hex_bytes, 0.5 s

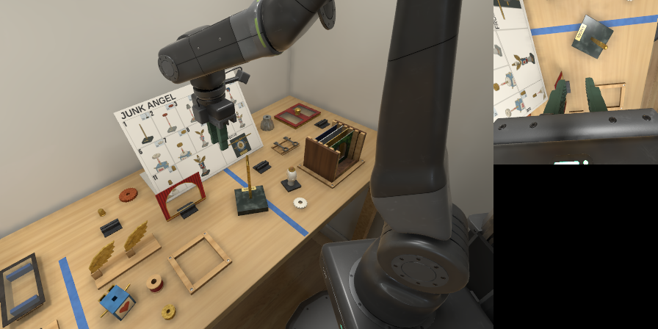R -96 381 534, 1 100 1, 64 0 -77, 28. Base. Camera 1454, -5 65 76, 100 7 0

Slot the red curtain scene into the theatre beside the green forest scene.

33C6159B17F97F8802BDF800800800
